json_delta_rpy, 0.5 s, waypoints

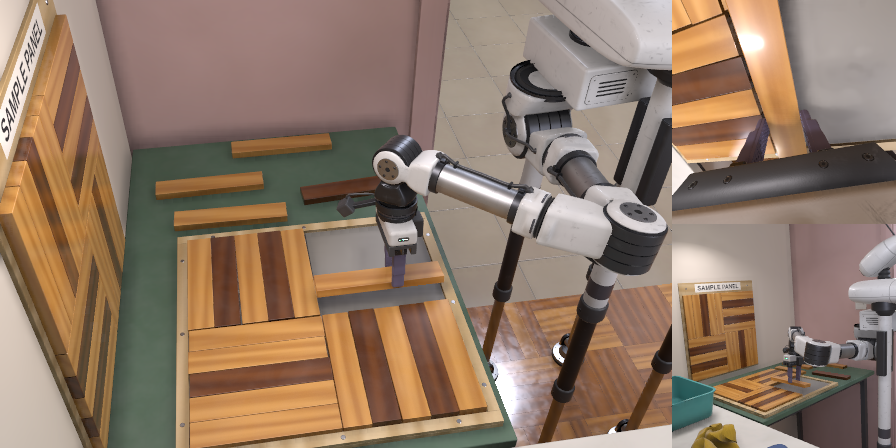R 562 146 67, 1 13 -99, -11 -99 -13, 44. Base. Camera 904 984 977, -20 -72 -67, -96 27 0

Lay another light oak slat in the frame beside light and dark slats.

{"arm": {"position": {"x": -1.1, "y": 11.4, "z": -11.4}, "rotation": {"roll": 0.5, "pitch": -0.1, "yaw": -0.1}, "grip": 0.32}, "base": {"forward": 0.0, "left": -0.1, "turn_left": 0.0}}
